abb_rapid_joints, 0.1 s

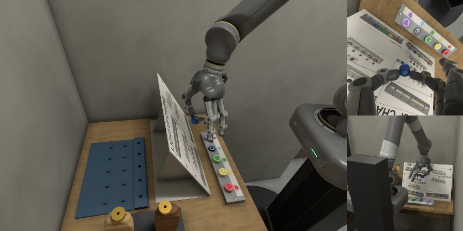R joints 40 12 29 129 -3 38 -160, 492 -54 1024, 17 13 -98, -67 74 -2, 22, tips 0 -25 158, 30 95 176, 0 20 160, -30 95 176. Torso joints 807. Base. Camera 559 451 1451, 2 -77 -64, -100 -6 4
MoveAbsJ [39.9,11.7,28.8,128.9,-3.1,38.1,-159.8], vmax, fine, tool0;
g_MoveTo 21.9;
Set_thumb [0.0,-24.9,157.9];
Set_index [30.3,94.6,176.0];
Set_middle [0.0,20.3,160.0];
Set_ring [-30.3,95.2,176.0];
Set_torso [807.1];
Set_base [0.0,0.0,0.0];

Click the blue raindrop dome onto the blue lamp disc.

MoveAbsJ [41.4,14.1,28.1,134.8,-0.8,29.6,-160.0], vmax, fine, tool0;
g_MoveTo 7.4;
Set_thumb [0.0,-17.8,154.6];
Set_middle [0.0,8.8,154.5];
Set_ring [-30.3,95.8,175.8];
Set_base [-0.2,0.0,0.0];
